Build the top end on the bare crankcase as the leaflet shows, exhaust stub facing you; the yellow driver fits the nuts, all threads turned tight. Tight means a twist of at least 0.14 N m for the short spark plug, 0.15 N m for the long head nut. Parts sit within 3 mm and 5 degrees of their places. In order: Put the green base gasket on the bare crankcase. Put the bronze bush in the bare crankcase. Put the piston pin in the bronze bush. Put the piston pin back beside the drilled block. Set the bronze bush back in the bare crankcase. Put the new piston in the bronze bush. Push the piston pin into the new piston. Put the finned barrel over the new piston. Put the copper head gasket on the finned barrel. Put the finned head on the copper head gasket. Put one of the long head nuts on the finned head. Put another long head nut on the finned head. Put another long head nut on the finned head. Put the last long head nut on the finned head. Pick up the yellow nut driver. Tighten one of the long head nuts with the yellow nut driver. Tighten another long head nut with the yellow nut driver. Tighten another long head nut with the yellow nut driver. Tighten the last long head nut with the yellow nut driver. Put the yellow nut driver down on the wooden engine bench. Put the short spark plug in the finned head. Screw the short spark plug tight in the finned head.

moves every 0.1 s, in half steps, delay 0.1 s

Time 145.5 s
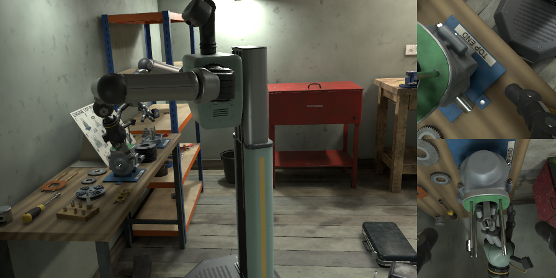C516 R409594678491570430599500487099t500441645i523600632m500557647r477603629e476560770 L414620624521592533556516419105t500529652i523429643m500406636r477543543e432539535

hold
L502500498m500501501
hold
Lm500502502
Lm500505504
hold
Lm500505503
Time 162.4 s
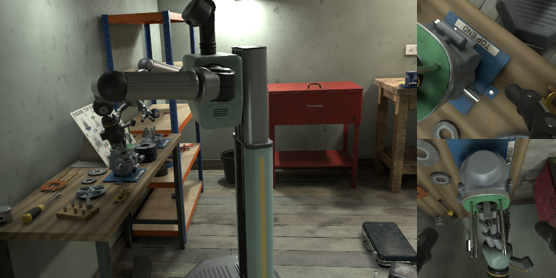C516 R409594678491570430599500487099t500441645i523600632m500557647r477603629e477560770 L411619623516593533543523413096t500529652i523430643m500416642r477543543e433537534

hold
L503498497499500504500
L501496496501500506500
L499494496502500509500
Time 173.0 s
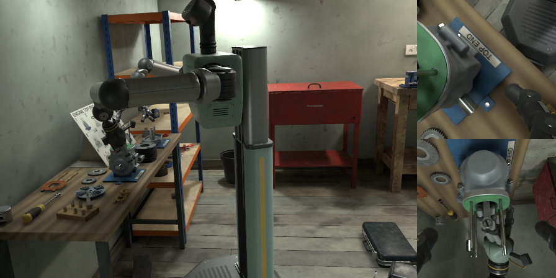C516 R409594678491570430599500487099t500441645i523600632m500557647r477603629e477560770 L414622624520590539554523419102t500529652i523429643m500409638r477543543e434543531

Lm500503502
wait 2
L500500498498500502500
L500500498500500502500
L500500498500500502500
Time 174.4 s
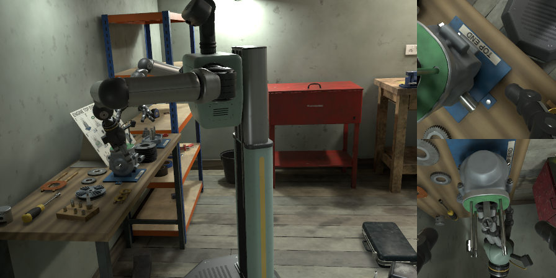C516 R409594678491570430599500487099t500441645i523600632m500557647r477603629e477560770 L413621624518590539552524418100t500529652i523428643m500411639r477543543e434542530

Lm500502501
Lm500501501
hold
hold
L502494498
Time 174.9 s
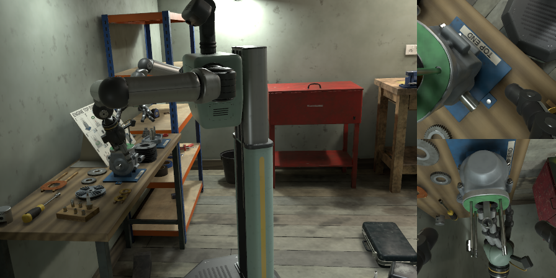C516 R409594678491570430599500487099t500441645i523600632m500557647r477603629e477560770 L413620624518590539552524418099t500529652i523428643m500412640r477543543e434542530

L503490497
L501488494
L500488492
L500484490
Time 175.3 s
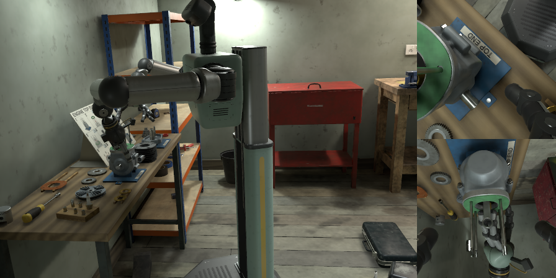C516 R409594678491570430599500487099t500441645i523600632m500557647r477603629e477560770 L413618623518590539552524418099t500529652i523428643m500413640r477543543e434540530

L500480492
L499476494
L500478498
L502486498
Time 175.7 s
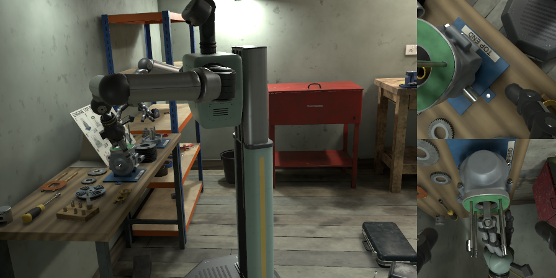C516 R409594678491570430599500487099t500441645i523600632m500557647r477603629e477560770 L412614622518590539552524418099t500529652i523428643m500413640r477543543e435538529

hold
L502498498
hold
L502498498
R502490498e498490500 L502492498e500488500
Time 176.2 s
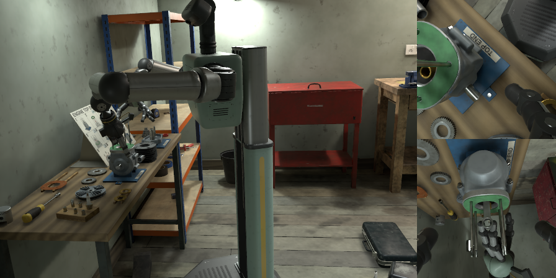C516 R409594678491570430599500487099t500441645i523600632m500557647r477603629e477560770 L412613622518590539552524418099t500529652i523428643m500413640r477543543e435538529

R502478498e498478500 L502478498e500476500
R502464498e498464500 L502464498e500466500
R504454499e496456501 L502454498e500460500
R502452498e496458501 L502452498e500460500
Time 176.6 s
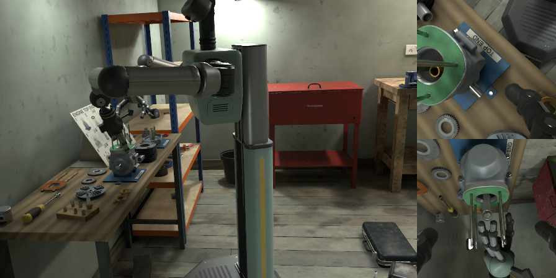C516 R409587678490570430599500487099t500441645i523600632m500557647r477603629e477553770 L412606622518590539552524418099t500529652i523428643m500413640r477543543e435531529

R502462498e496466499 L504462499e500466500
R502462498e496464499 L502464498e500466500
R502466498e498464500 L502466498e500466500
R502468498e498466500 L502468498e500470500
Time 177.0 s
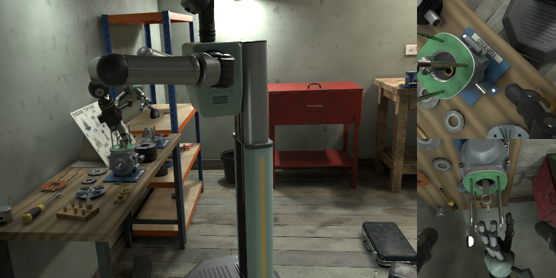C516 R409579678491570430599500487099t500441645i523600632m500557647r477603629e476546771 L412598622518590539552524418099t500529652i523428643m500413640r477543543e435523529

R502468498e498468500 L502470498e500472502
R502470498e498468500 L502470498e500472502
R503468497e498468500 L502470498e498470502
R503464497e498464500 L502464498e498466502
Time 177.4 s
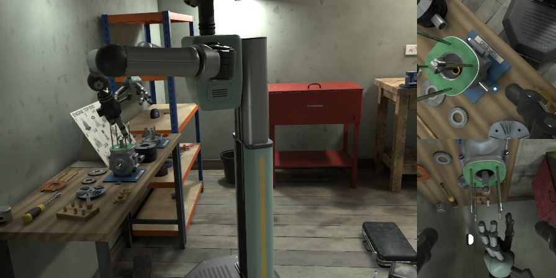C516 R409573678491570430599500487099t500441645i523600632m500557647r477603629e476539771 L412592622518590539552524418099t500529652i523428643m500413640r477543543e435517529

R504460499e498460500 L502460498e500464500
R504464499e498462500 L502464498e500466500
R502464498e498464500 L502466498e500466500
R502466498e498466500 L502468498e500468500
